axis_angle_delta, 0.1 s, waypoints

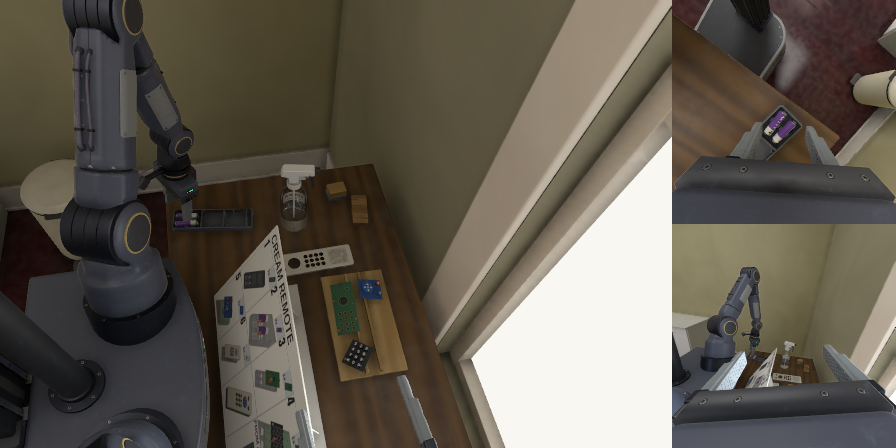R 377 -191 487, -5 99 -10, 97 7 22, 110. L 137 433 67, -13 -8 -99, -52 85 -1, 61. Base. Camera 284 -318 1069, 18 53 -83, 97 -22 7

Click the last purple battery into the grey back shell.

right position: 0.1 0.0 0.0; rotation: 0.22 -0.98 -0.01 0.1
left position: 0.2 0.2 -0.4; rotation: 0.09 -0.13 0.99 9.1
base: 0.0 0.0 0.0
